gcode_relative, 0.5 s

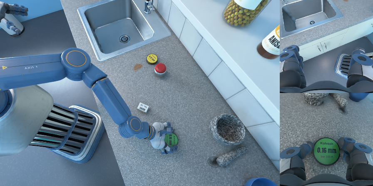R 163 -811 28, 13 -80 -59, -96 -26 13, 56, tips 0 -40 116, 15 35 117, -16 43 118. L 437 96 193, 30 -68 -67, -91 -41 0, 115, tips 0 72 116, 15 -71 117, -15 -71 117. Camera 81 -710 674, 35 15 -92, 35 -94 -3

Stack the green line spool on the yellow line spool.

T1 G91 G1 X0.7 Y0.9 Z17.8 A0.0 B0.0 C0.0 S41.0
T1 M100 (thumb) 0.0 -1.3 0.1
T1 M100 (middle) -0.5 2.1 0.3
